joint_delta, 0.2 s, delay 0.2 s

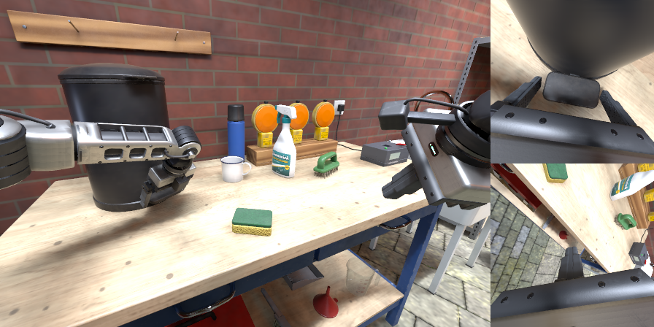R joints 146 34 -123 110 -73 51 -36, 481 -84 174, 55 26 -79, 78 17 60, 0. L joints 118 49 -124 83 -105 89 -75, 535 437 40, 15 55 -82, 96 -27 0, 110. Torso joints 312. Camera 127 33 326, 88 33 -34, 35 -94 0

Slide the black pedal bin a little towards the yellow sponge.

L498501499499499497500500
